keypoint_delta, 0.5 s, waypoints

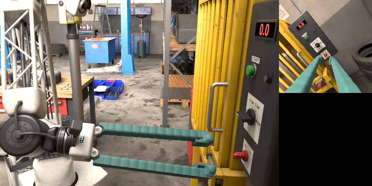R 152 304 493, 99 14 5, -7 71 -70, 45. Camera 1304, 0 29 96, 100 0 0

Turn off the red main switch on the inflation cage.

R554514513501478461503462476
